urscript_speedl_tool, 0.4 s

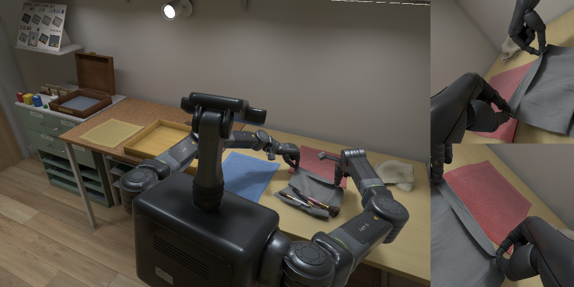R 496 798 947, 0 100 -1, 32 1 95, 0, tips 11 41 122, 17 53 124, 7 45 63, -10 43 56, -22 42 51. L 351 794 1059, 39 92 5, -91 40 -11, 0, tips 13 -42 124, 20 -50 125, 7 -45 63, -10 -43 56, -22 -42 51. Base. Camera 1602, 0 54 84, 100 1 0

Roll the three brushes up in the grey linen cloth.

speedl(in_tool([-0.016, 0.034, 0.046, -0.09, -0.01, 0.00]), a=5) # right
rq_move(255) # right
set_thumb([0.000, 0.000, 0.000]) # right
set_index([0.000, 0.000, 0.000]) # right
set_middle([0.000, 0.000, 0.000]) # right
set_ring([0.000, 0.000, 0.000]) # right
set_little([0.000, 0.000, 0.000]) # right
speedl(in_tool([-0.019, -0.010, 0.053, 0.17, -0.10, -0.23]), a=5) # left
rq_move(255) # left
set_thumb([0.000, 0.000, 0.000]) # left
set_index([0.000, 0.000, 0.000]) # left
set_middle([0.000, 0.000, 0.000]) # left
set_ring([0.000, 0.000, 0.000]) # left
set_little([0.000, 0.000, 0.000]) # left
set_base([0.000, 0.000, 0.000])
